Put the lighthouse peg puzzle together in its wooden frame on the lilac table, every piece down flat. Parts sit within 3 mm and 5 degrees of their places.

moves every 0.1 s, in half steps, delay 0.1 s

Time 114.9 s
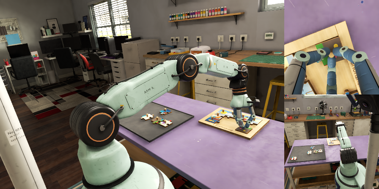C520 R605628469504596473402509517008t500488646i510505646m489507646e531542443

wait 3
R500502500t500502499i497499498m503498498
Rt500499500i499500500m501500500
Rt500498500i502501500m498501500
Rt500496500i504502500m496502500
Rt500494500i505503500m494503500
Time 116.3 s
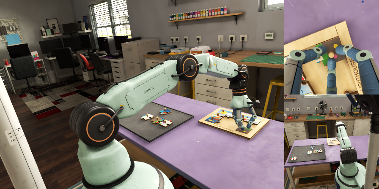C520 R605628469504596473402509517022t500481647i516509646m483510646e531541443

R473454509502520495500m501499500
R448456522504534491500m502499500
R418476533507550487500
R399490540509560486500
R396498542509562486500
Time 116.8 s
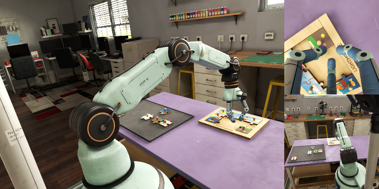C520 R594619473504597475410514541023t500481647i517509646m483510647e523525445

R394500543509564486500
R395500545510566488500
R394498543510566488500
R396500542510564488500
R396500542509562491500
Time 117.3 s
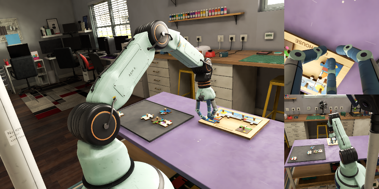C520 R565619485505598481452519586022t500481647i517509646m483510647e506510450

R396500542510564493500
R398500541510564493500
R396500542510564493500
R401500539511564495500
R411500537509566495500
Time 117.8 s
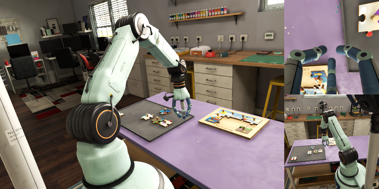C520 R536619497505599487510512599022t500481647i517509646m483510647e489502453

R426502531507558496500
R439504525508544498500
R457506517506528499500
R474508511
R487508505
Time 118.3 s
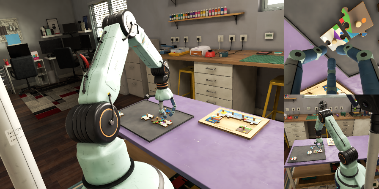C520 R517620505504600492554504584022t500481647i517509646m483510647e479499455

hold
R500502500
hold
hold
R500510500
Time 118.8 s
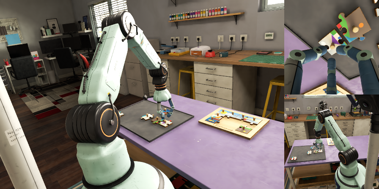C520 R516621505504600492555504584022t500481647i517509646m483510647e479499456

R500520500
R500526500
R500528500
R500522500
R500514500
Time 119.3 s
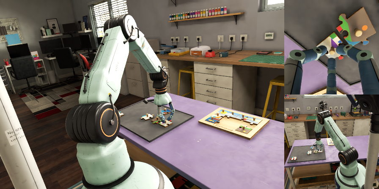C520 R516627505504600492555504584022t500481647i517509646m483510647e480502458

R500508500
hold
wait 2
Rt500505500i496498500m504497500
hold
Rt500505500i496498500m505497500
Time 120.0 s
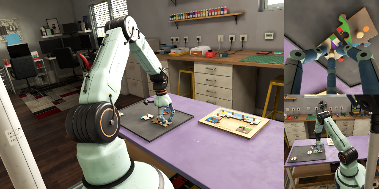C520 R516628505504600492555504584021t500482647i516509646m484509647e480503459

Rt500505500i496498500m505498500
Rt500505500i496498500m505498500
Rt500505500i496497500m505497500
Rt500502499i497498499m503498498
Rt500505497i493496496m507496495
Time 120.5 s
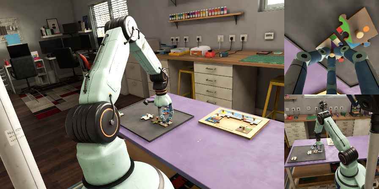C520 R516628505504600492555504584008t500488648i511507648m490506648e480503458

R500494500t500506496i493496495m508496495
R500478500m507496496
R513458495500494500500t500505497
R535442489500484500500
R564448481500470500500
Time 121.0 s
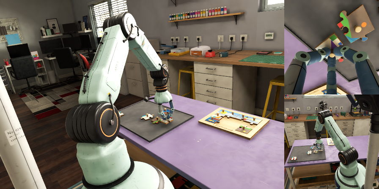C520 R518622505504600493552504585007t500489646i511506646m490506647e480501456

R596470473500456500500
R614492468500450500500
R620500467500448500500
R620500467499446498500
R620500466499446498500
